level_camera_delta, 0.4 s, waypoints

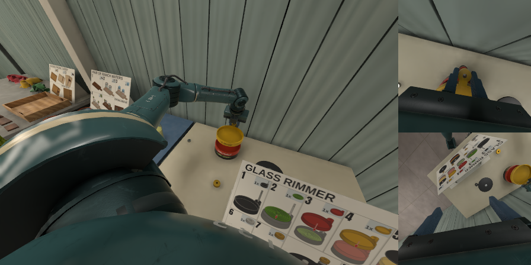R 381 75 160, 0 100 0, -65 0 76, 110. L 193 453 579, 13 94 32, 91 2 -42, 27. Base. Head 50 41. Camera 1417, 0 66 75, 100 0 0

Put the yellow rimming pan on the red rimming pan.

R500500500 L499539500500500500473 B500500500
